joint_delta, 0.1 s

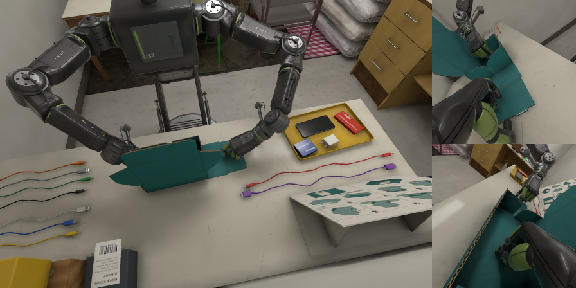R joints 98 29 -122 86 -41 38 116, 481 -56 15, -1 2 -100, -1 100 2, 0, tips 14 49 120, 24 43 123, 5 37 120, -10 41 61, -22 40 55. L joints 68 58 -82 87 122 -57 -73, 468 220 1, 1 -14 -99, -8 99 -14, 30, tips 16 -16 107, 16 -78 108, 6 -44 74, -10 -40 66, -21 -40 60. Torso joints 353. Base. Camera 870 105 755, -52 5 -85, 17 98 -5

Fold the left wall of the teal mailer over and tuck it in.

R486498495496495494494500t494496500i506508502m494513508r500500500l500500500 L498492499502496507508501t501500500i500500500m500500500r500500499l499500500
